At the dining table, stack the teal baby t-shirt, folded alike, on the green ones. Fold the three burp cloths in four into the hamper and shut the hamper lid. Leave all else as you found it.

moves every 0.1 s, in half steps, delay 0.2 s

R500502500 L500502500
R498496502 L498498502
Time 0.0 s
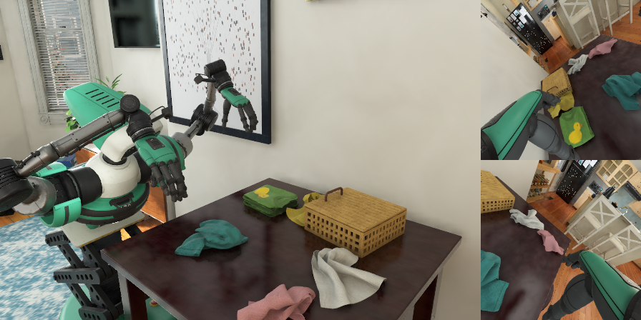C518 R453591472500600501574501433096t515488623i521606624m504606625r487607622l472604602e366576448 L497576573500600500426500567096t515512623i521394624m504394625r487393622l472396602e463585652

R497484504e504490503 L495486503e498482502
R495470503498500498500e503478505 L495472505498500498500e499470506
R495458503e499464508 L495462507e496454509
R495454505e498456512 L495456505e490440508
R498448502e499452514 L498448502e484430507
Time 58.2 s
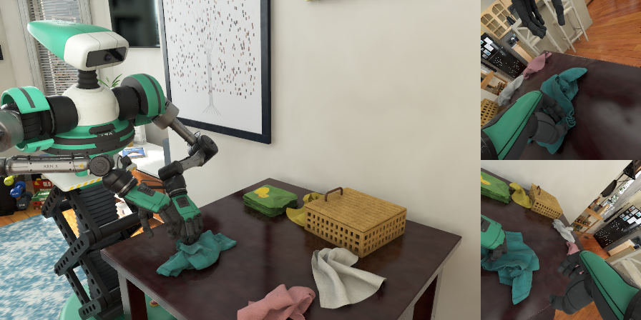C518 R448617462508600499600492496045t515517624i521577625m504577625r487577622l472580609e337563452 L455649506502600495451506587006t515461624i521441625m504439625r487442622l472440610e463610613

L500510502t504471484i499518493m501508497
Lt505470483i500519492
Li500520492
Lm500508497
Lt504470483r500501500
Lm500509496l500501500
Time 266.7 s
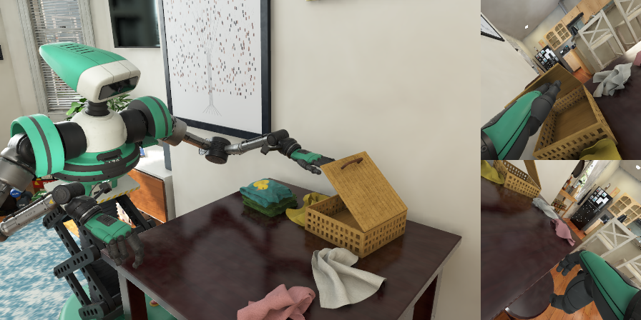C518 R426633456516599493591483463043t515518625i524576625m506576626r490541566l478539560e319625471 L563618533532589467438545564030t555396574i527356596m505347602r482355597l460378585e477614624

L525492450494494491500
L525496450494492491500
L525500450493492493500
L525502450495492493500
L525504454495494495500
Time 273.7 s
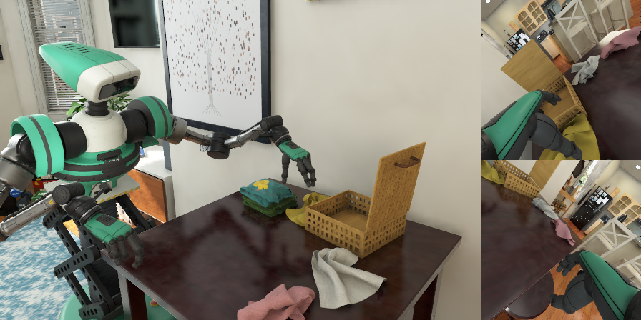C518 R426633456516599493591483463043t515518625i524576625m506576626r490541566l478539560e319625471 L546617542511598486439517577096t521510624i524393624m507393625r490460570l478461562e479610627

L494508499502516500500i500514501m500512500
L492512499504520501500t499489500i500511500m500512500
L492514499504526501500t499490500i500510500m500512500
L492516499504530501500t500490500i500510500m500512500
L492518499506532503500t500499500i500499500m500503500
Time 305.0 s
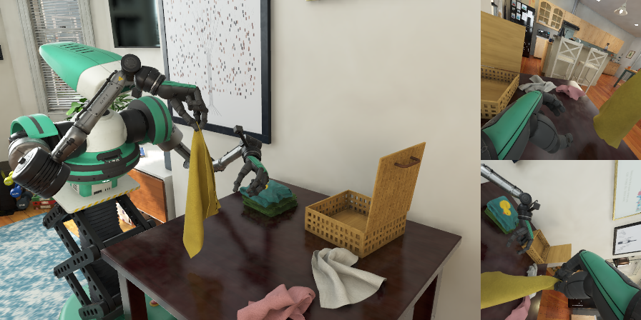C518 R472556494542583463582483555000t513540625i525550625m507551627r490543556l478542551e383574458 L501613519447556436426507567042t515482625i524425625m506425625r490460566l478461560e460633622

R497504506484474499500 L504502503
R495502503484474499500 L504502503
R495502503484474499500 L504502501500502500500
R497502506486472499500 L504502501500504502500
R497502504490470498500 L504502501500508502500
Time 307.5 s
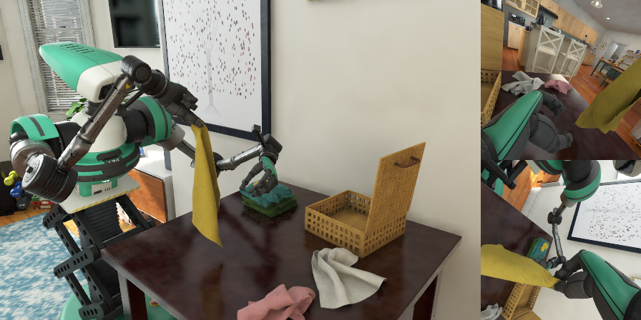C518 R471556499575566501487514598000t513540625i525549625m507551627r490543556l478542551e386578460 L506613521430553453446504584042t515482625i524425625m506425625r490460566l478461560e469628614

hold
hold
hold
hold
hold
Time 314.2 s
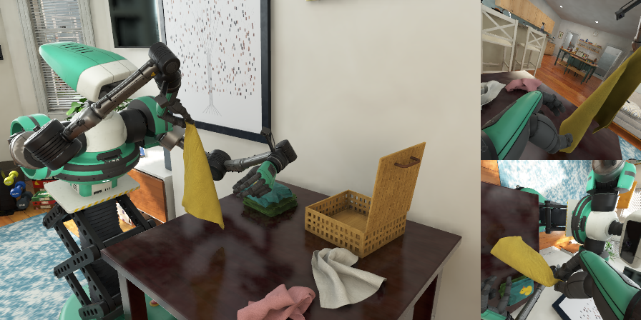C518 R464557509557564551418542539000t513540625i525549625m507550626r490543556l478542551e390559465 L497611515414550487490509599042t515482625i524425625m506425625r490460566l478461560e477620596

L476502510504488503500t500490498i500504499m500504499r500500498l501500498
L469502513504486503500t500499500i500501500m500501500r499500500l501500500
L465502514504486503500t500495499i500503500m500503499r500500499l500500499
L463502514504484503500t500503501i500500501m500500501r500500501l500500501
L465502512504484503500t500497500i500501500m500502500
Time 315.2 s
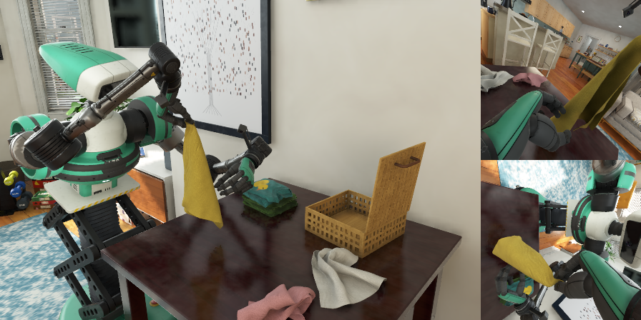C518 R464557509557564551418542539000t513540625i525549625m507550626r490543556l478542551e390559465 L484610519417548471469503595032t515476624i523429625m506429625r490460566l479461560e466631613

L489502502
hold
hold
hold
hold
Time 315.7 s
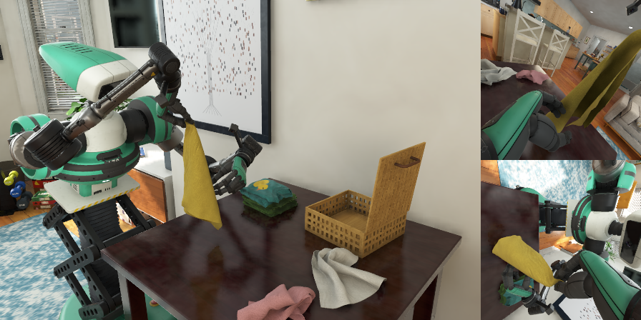C518 R464557509557564551418542539000t513540625i525549625m507550626r490543556l478542551e390559465 L478611521419547466462500592034t515478625i523429625m506429626r490460566l479461560e463632617

hold
hold
hold
hold
hold
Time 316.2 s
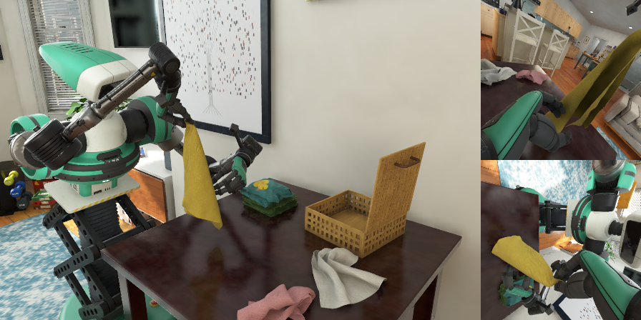C518 R464557509557564551418542539000t513540625i525549625m507550626r490543556l478542551e390559465 L478611521419547466462500592034t515478625i523429625m506429626r490460566l479461560e463632617

hold
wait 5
L496504499
L491506496
L483508493
L479510492498500502500
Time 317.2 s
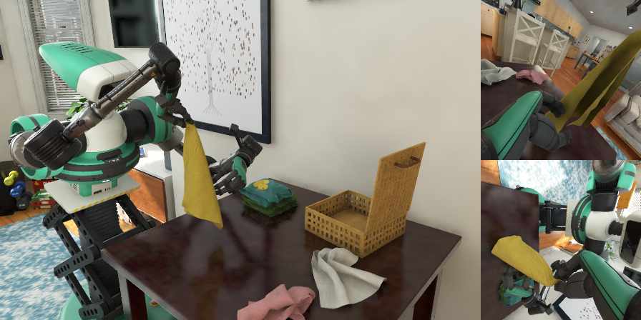C518 R464557509557564551418542539000t513540625i525549625m507550626r490543556l478542551e390559465 L478611521419547466462500592034t515478625i523429625m506429626r490460566l479461560e463632617

L477512490
L477512490
L483510493
L489506496
L494504497
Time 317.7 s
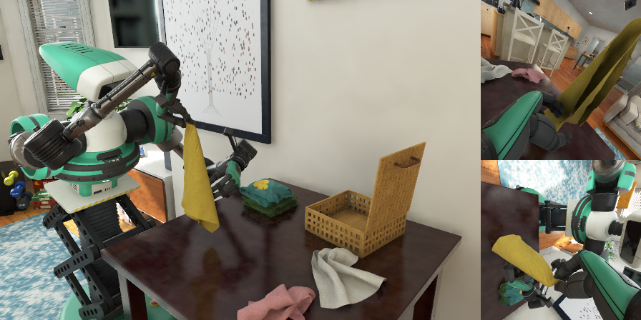C518 R464557509557564551418542539000t513540625i525549625m507550626r490543556l478542551e390559465 L473613518418546466462500592034t515478625i523429625m506429626r490460566l479461560e460634617

hold
hold
hold
hold
Lt500496500i500502501m500504500
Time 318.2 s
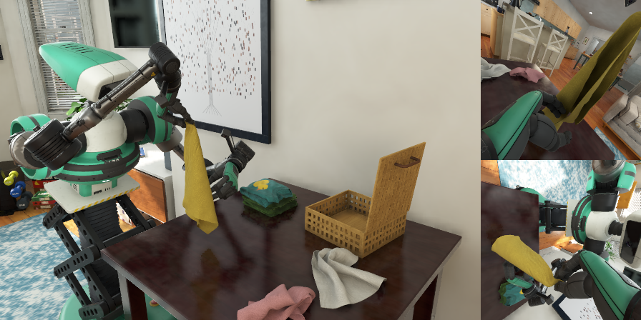C518 R464557509557564551418542539000t513540625i525549625m507550626r490543556l478542551e390559465 L471614518418546466462500592034t515478625i523429625m506429626r490460566l479461560e459635617

Lt500494500i500504501m500506500
L498502502t500494500i500505500m500506500
Lt500495500i500507500m500506500
Lt500495500i500507500m500506500
Lt500495500i500506500m500506500
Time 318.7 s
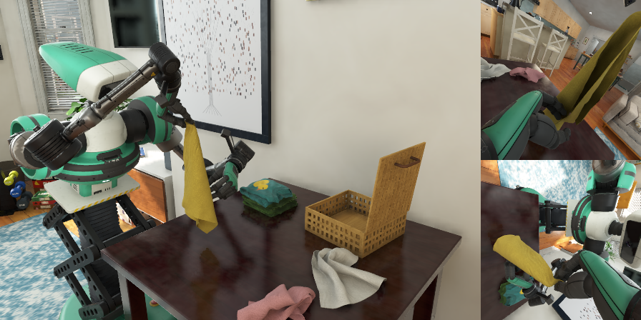C518 R464557509557564551418542539000t513540625i525549625m507550626r490543556l478542551e390559465 L471614518418546466462500592022t515472625i523433626m506435626r490460566l479461560e459635617

Lt500495499i500507499m500506499
Lt499495499i500507499m500506499
L500502500t499496500i500506500m500506500
Lt500497500i500505500
Lt500497500i500505500m500505500
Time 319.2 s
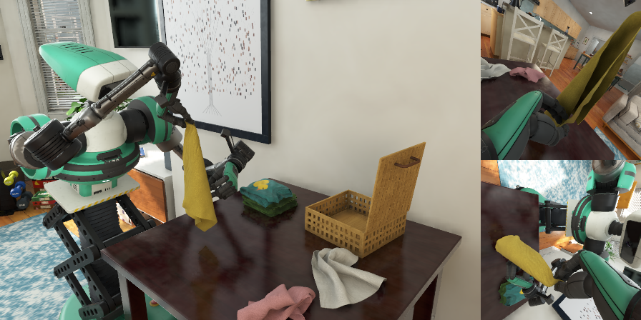C518 R464557509557564551418542539000t513540625i525549625m507550626r490543556l478542551e390559465 L471614518418546466462500592006t515465624i524443625m506444625r490460566l479461560e459635617

Lt500496500i500506499m500505500
Lt500496500i500505499m500505500
Lt500495500i500504499
Lt500492500m500504499
Lt501492498i499503499m500505497
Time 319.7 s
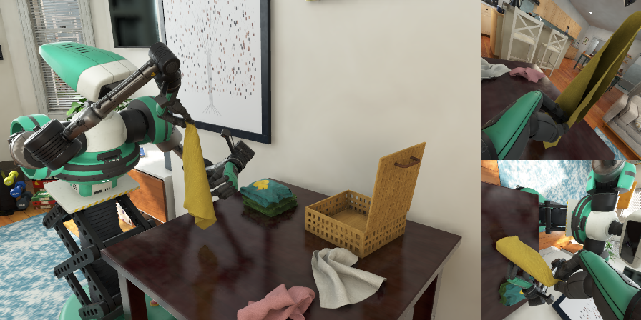C518 R464557509557564551418542539000t513540625i525549625m507550626r490543556l478542551e390559465 L471614518418546466462500592000t515463625i524451625m506450627r490460566l479461560e459635617

Lt501485494i497507497m499509495r500500498l500500498
Lt502478491i496510496m498512493r500500497l501500497
Li496510496m498512494r500500497
Lr500500497l501499497
Lr500500497
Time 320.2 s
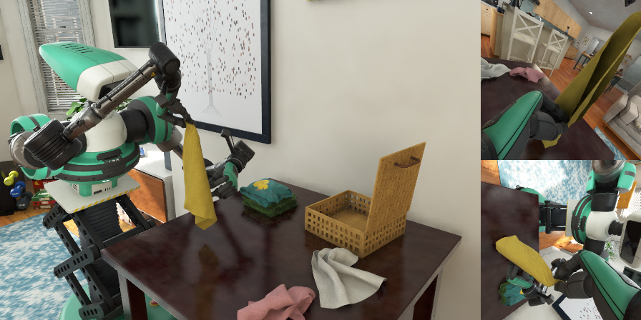C518 R464557509557564551418542539000t513540625i525549625m507550626r490543556l478542551e390559465 L471614518418546466462500592000t514460625i524451625m503453625r490460564l479461557e459635617

Lr500500497l500500498
Lr500500497l500500498
Ll500500498
Lr500499497l500499498
Ll500499498
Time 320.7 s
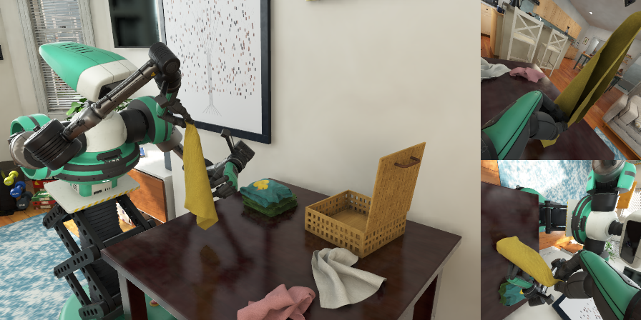C518 R464557509557564551418542539000t513540625i525549625m507551626r490543556l478542551e390559465 L471614518418546466462500592000t514459625i524451625m503455625r490460560l479460554e459635617

hold
Lr500499499l500499499
hold
Lr499498499
hold
hold
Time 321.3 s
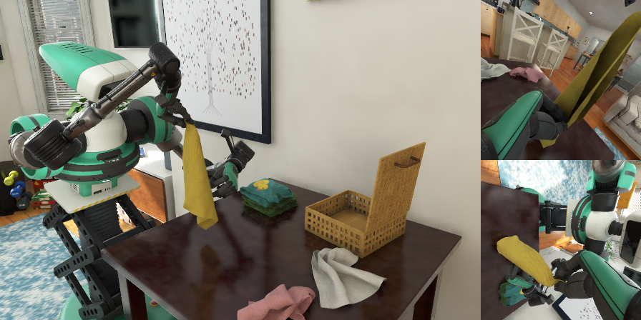C518 R464557509557564551418542539000t513540625i525549625m507551626r490543556l478542551e390559465 L471614518418546466462500592000t514459625i524451625m503455625r490459556l478459551e459635617

hold
hold
R498502500500506500500 L504498503500498498500
R498502498502512502500 L507496505503498496500
R496500497501518504500 L508492510503498496500
R497500495501522506500 L510490512503498494500
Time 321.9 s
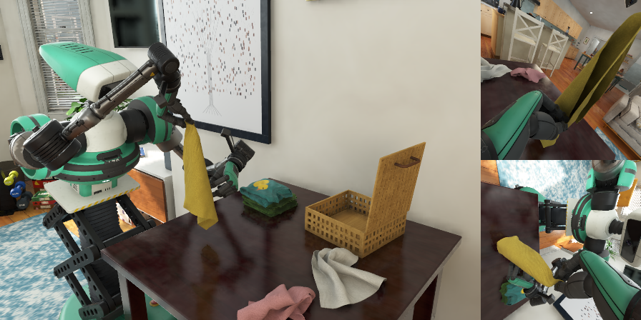C518 R464557509559564549419542541000t513540625i525549625m507551626r490543556l478542551e389559465 L472613518419547466461500592000t514459625i524451625m503455625r490457556l478458551e460635618

R497502495501526508500 L512488512503496494500
R495502495501530508500e482490489 L514488513503496494500
R495502495501532508500 L514486513503498492500
R495502495503530507500 L514486513503498492500
R497502495503530507500 L514486511503496492500
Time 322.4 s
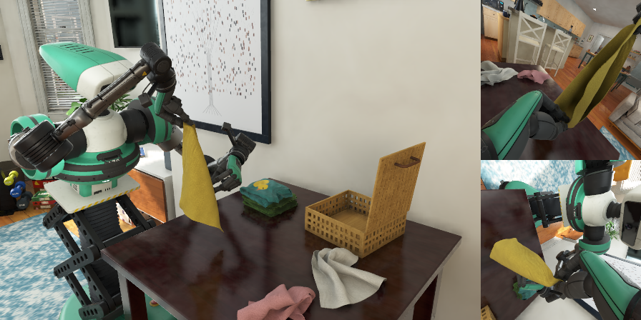C518 R463558507564569535429536560000t513541625i525549625m507551626r490543556l478542551e385559462 L475610521422552465459500591000t514459625i524451625m503455625r490457556l478458551e462633619

R497502493503530509500 L514488511503496492500
R499502496501530508500e485484495 L514486511503498492500
R499502496501530508500 L512486510503498494500
R497500493501530508500 L512486510503496494500
R497502493503530509500 L511488508503496492500
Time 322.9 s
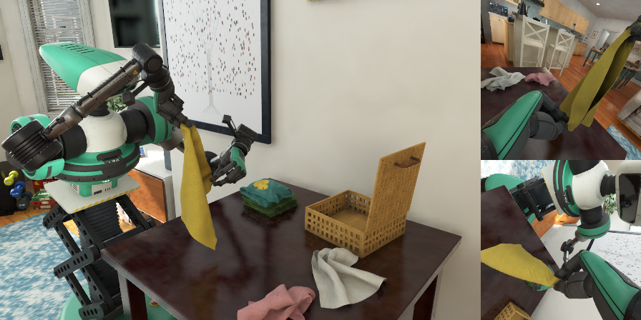C518 R463558505566573516446531579000t513541625i525549625m507551627r490543556l478542551e381558459 L480606524427559465456500590000t514459625i524451625m503455625r490457556l478458551e466629621

R499502494503532509500 L511486506503498492500
R499502494501530508500 L511486506503498492500
R499502494503530507500e484484497 L511488506503496492500
R499504494505530507500 L509486506503496492500
R497504491507530507500 L509486506503498492500m502506496
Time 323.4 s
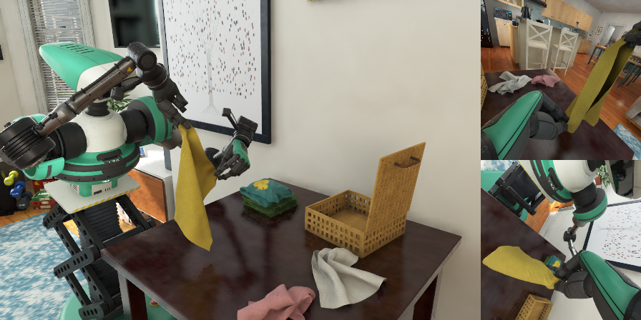C518 R462558502562578500466526590000t514541625i525549625m507550627r490543556l478542551e377555458 L483602526432564465454500589000t514459625i524451625m503455625r490457556l478458551e469626622

R499502492507530507500 L509488504505498493500
R500504490507530507500 L511486504505498493500
R499504492507530507500 L511486504503496492500
R499504492507530507500 L509486504503496492500
R500504490507530507500e488488500 L509486504503498492500
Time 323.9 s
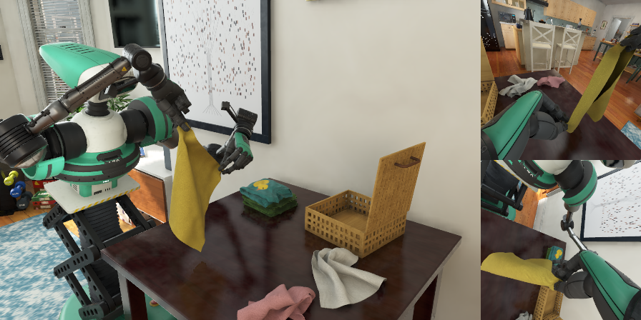C518 R462559500555583488492519598000t514541625i525549625m506550627r490543556l478542551e374554457 L486598527437570466451499587000t514459625i524451625m503455624r490457556l478458551e473621622

R500506490509530508500e486486499 L510486502503498492500
R500506490509530508500e490488500 L510488502505496493500
R500506490507530507500e494490501 L510486502505496493500
R502504490507530507500e493486503 L510486500503498492500e514484488
R502506490507530507500 L508488499503498492500e515486486
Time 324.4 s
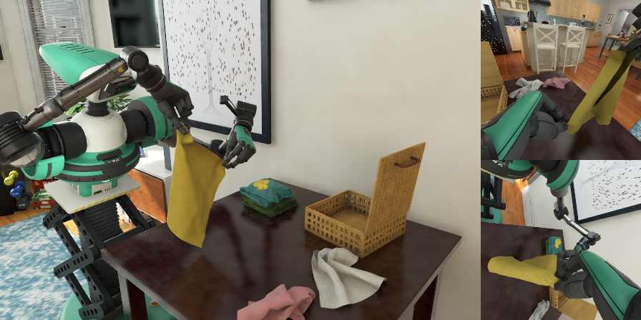C518 R462560496542588479522512597000t514541625i525550625m506550626r490543556l478542551e371552456 L489594528444576467448499585000t514459625i524451625m503455624r490457556l478458551e476617622

R502508488507530507500 L508488499505498493500
R502506488507528507500 L509486497505496493500
R502506490507526507500 L507488497503496492500
R501504494503518505500
hold
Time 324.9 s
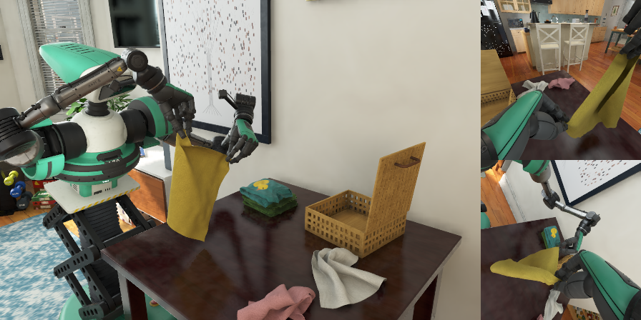C518 R462561493529593476547509588000t514541625i525550626m506550626r490543556l478542551e369549456 L492590528450581469446499584000t514459625i524451625m504455624r490457556l478458551e480613619

hold
hold
hold
R499504496504512501500 L502496498503500496500
R500506490508526503500 L507490497505498493500
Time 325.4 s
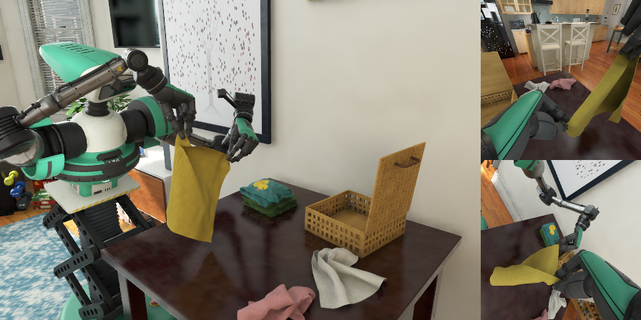C518 R462562493526593475551509585000t514541625i525550626m506549626r490543556l478542551e369549457 L493590528452582468446500584000t514459625i524451625m504455624r490457556l478458551e480612619

R502508486509530504500 L507486495505496493500
R502508486510530502500e486490499 L507486495505496493500
R502510486510530502500 L509488494505498493500
R502508486510530502500 L509486494505498493500
R502512488510530502500 L507488493505496493500
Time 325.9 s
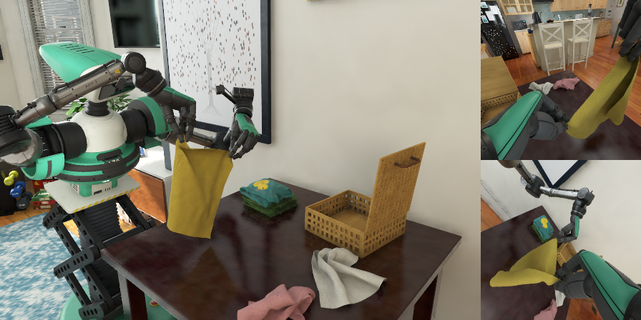C518 R462563490518596477570504571000t515541625i525550626m506549626r490543556l478542551e366548456 L495586526457586471444500583000t514459625i524451625m504455624r490457556l478458551e483608617

R502510486510530502500 L507488493503496492500
R502510486510530502500 L510488492503498492500
R504510487510530502500t502521492 L510488492506498491500
R504512487510530502500e493490503 L508488491506496491500
R504512487510530502500e493486505 L507490493505496493500
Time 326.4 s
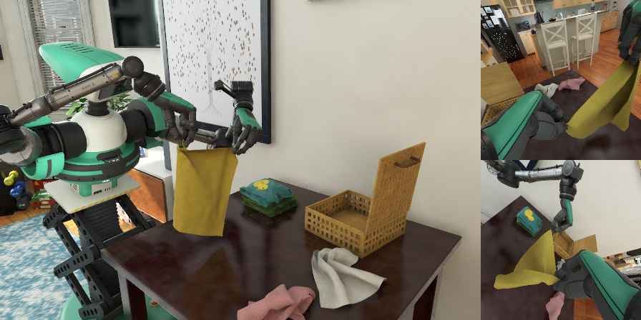C518 R463566486510598482587500549000t515541625i525550626m506548626r490543556l478542551e364547456 L497583524464590474442500581000t514459625i524451625m504455624r490457556l478458551e486603613

R502510486510530502500 L507492493505498493500
R502510486508530501500 L510492492505496493500
R504512487508530501500 L508492491505496493500
R504512489510532502500 L507494493505498493500
R504510487508532499500 L508496491506498491500
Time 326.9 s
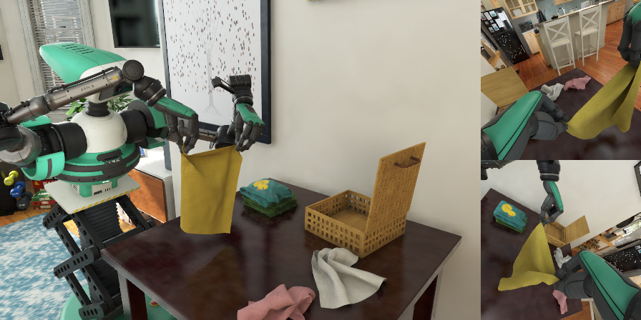C518 R464568483504599489598499522000t515541625i525551626m506548626r490543556l478542551e362546456 L500580522471593478439499579000t514459625i524451625m504455624r490457556l478458551e488599609

R504512487506530499500 L508496491506496491500
R504512487506530499500 L507496493506496491500
R504512487506532499500 L507496493506498491500
R504512487507532497500e497486506 L508496491508498491500
R504512489507530497500e497488506 L508496491507498493500
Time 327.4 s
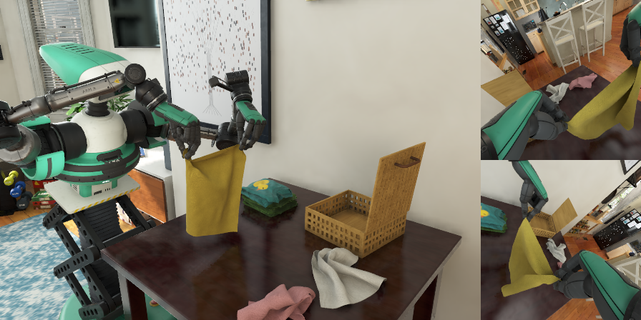C518 R466571480502600495600498496000t516541625i525551626m506549626r490543556l478542551e362545456 L502578520478596483437500578000t514459625i524450625m504456624r490457556l478458551e489595605

R502512486507530497500e501488506 L506498491505498493500
R504514487506532499500 L508500491506496491500
R506512487506532499500 L508498491506496491500
R504514487506530499500 L506500491508498491500
R504512487506528499500 L506500491507498493500
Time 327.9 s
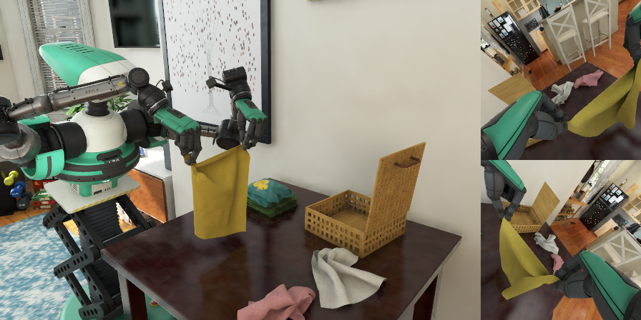C518 R468574476503600502593498464000t516541625i525551626m506548626r490543556l478542551e362542458 L505577517487599489435500576000t514459625i524450626m504456624r490457556l478458551e490592601

R504510489506526499500 L505500493505498493500
R503508492504520499500 L505500495503498494500
R501506494502514498500 L503500496503498496500e502486498
R501504496500508500500 Le504484503
hold
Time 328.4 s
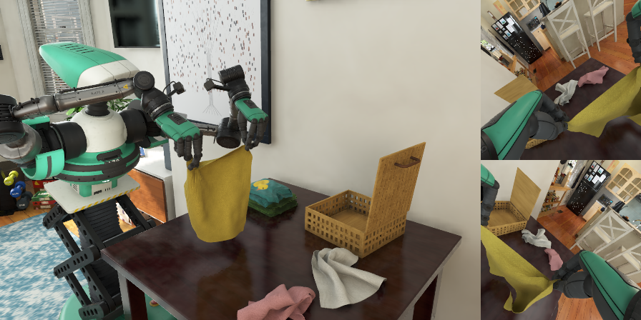C518 R469576474506600507582499443000t516542625i526551626m506548626r490543556l478542551e364542459 L506577515493600494433500574000t515459625i524450626m504456624r490457556l478458551e491589597

hold
R498502500500500500500
hold
hold
hold
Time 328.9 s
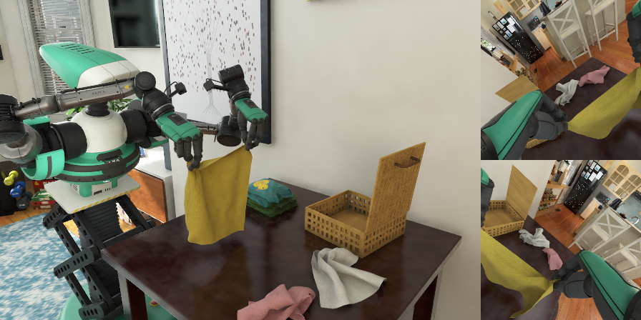C518 R469577473506600507581499441000t517542625i526551626m506548626r490543556l478542551e365542459 L507576515494600494433500574000t515459625i524450626m504456624r490457556l478458551e491587598

hold
hold
hold
hold
hold
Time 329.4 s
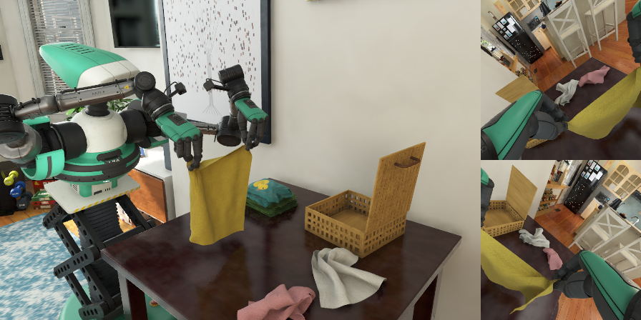C518 R469577473506600507581499441000t517542625i526551626m506548626r490543556l478542551e365542459 L507576515494600494433500574000t515459625i524450626m504456624r490457556l478458551e491587598

hold
hold
hold
hold
hold
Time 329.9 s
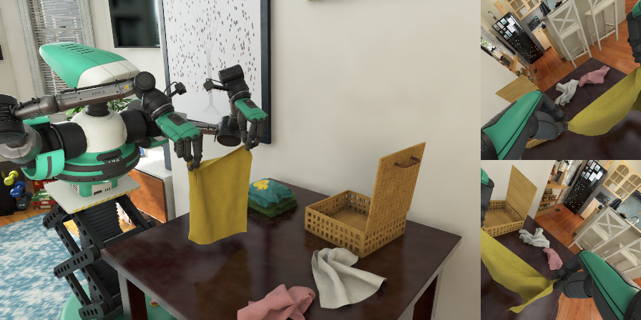C518 R469577473506600507581499441000t517542625i526551626m506548626r490543556l478542551e365542459 L507576515494600494433500574000t515459625i524450626m504456624r490457556l478458551e491587598

hold
hold
hold
hold
hold
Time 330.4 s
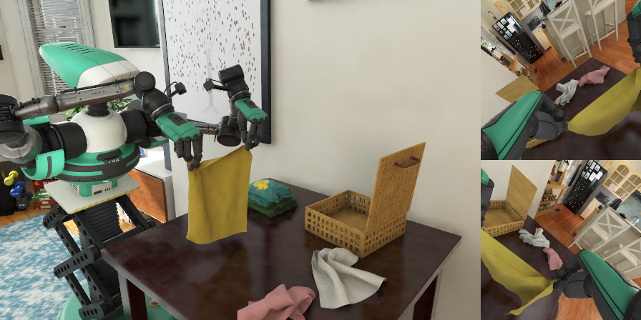C518 R469577473506600507581499441000t517542625i526551626m506548626r490543556l478542551e365542459 L507576515494600494433500574000t515459625i524450626m504456624r490457556l478458551e491587598

hold
hold
hold
hold
hold
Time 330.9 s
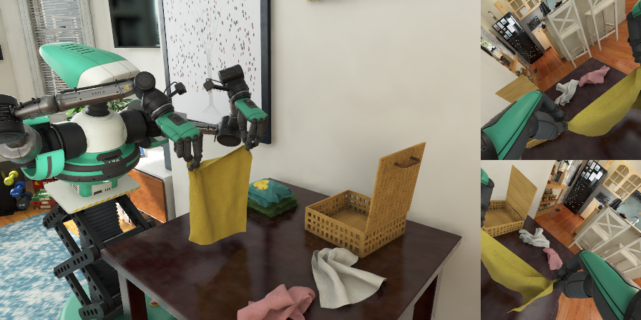C518 R469577473506600507581499441000t517542625i526551626m506548626r490543556l478542551e365542459 L507576515494600494433500574000t515459625i524450626m504456624r490457556l478458551e491587598

hold
hold
hold
hold
hold
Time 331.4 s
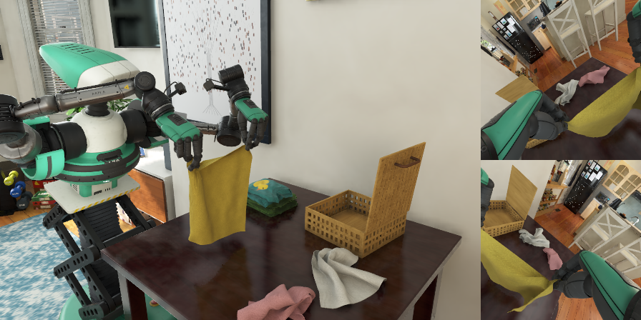C518 R469577473506600507581499441000t517542625i526551626m506548626r490543556l478542551e365542459 L507576515494600494433500574000t515459625i524450626m504456624r490457556l478458551e491587598

hold
hold
hold
hold
hold
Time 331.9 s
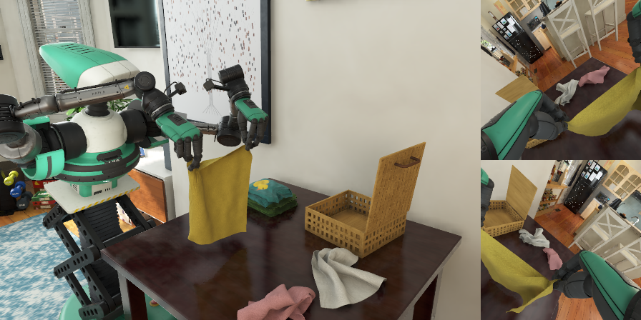C518 R469577473506600507581499441000t517542625i526551626m506548626r490543556l478542551e365542459 L507576515494600494433500574000t515459625i524450626m504456624r490457556l478458551e491587598

hold
hold
hold
hold
hold
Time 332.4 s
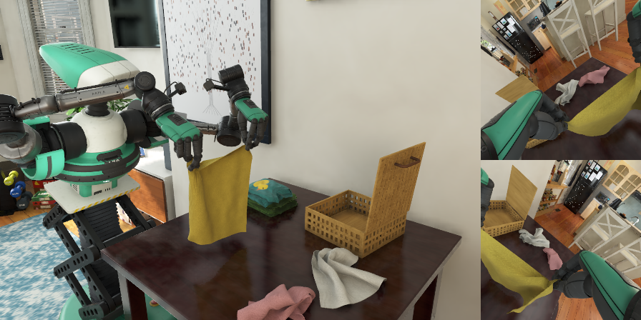C518 R469577473506600507581499441000t517542625i526551626m506548626r490543556l478542551e365542459 L507576515494600494433500574000t515459625i524450626m504456624r490457556l478458551e491587598

hold
R496502501498494502500 L502502498500504500500
R491502504494488501500 L503504494500506498500
R489502506491482503500e486496498 L504504489500510498500
R487502506489478502500e484496497 L502502486500512500500
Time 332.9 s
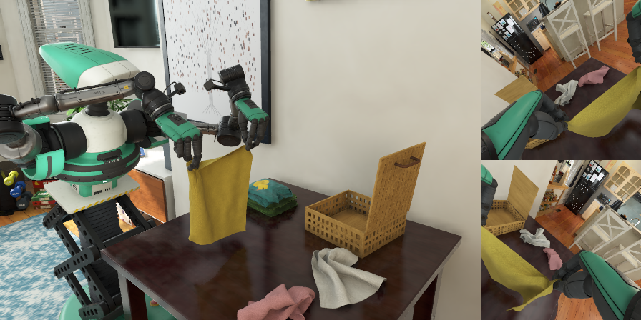C518 R469577474505600506582499443000t516542625i526551626m506548626r490543556l478542551e365542459 L507576515494600495434500575000t515459625i524450626m504456624r490457556l478458551e491587598

R484502507487474502500e483500495 L503502484500514500500
R482504507487472504500e483504493 L505504483500514498500
R484504507487470504500e483502495 L505504481500514498500
R484504509485470503500 L505502481500514498500
R482504507486470501500 L505504481500516500500
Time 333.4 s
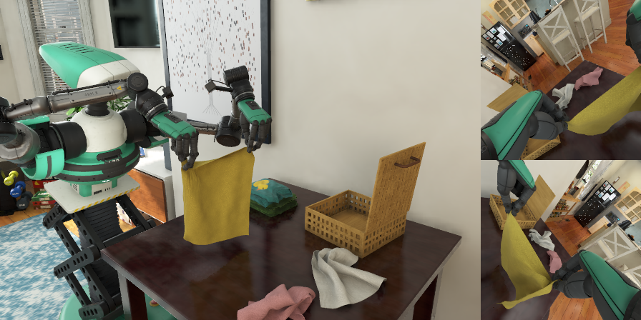C518 R465577475503600496593496463000t516542625i526552626m506548626r490543556l478542551e361542457 L508577510495600496443500582000t515459625i524450626m504456624r490457556l478458551e491587595

R484504509486468501500 L503502482498516500500
R484506509485468503500 L501504482500516498500
R484504509485470503500 L504504480500514498500
R486504508485470503500 L504504480500514498500
R486504508487470504500 L504504480500516498500
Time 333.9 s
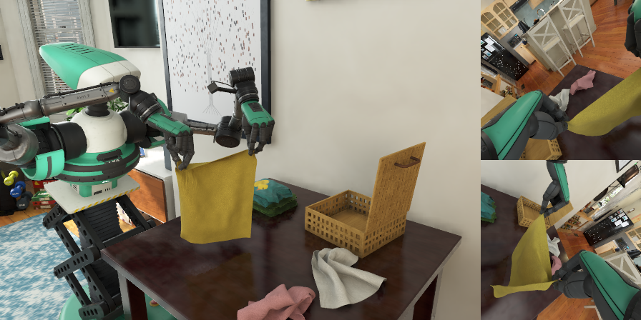C518 R462577477504599485599494488000t516542625i526552626m506549626r490543556l478542551e357544455 L509577505495600497454500589000t515459625i524450626m504456624r490457556l478458551e490586590

R486506510487470504500 L504504480498516498500
R486506510486470501500e488500498 L502504480498516500500
R488504510486470501500 L502504480500514500500
R488504510487470502500 L502502480500514498500
R490506508488470500500 L500504480500514498500
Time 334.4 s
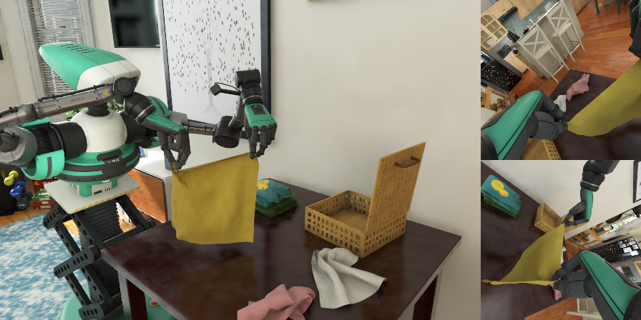C518 R458578479509596473598497519000t515541625i526552626m506549626r490543556l478542551e353546454 L510578499496600498468500595000t515459625i524450625m504456624r490457556l478458551e490585586

R491504506489470496500 L500504480500514498500
R488506508489470494500 L500504480500514500500
R488506508491472492500 L500504480500514500500
R490506510492472490500 L500506480498514498500
R490506508492470488500 L500506480498514498500
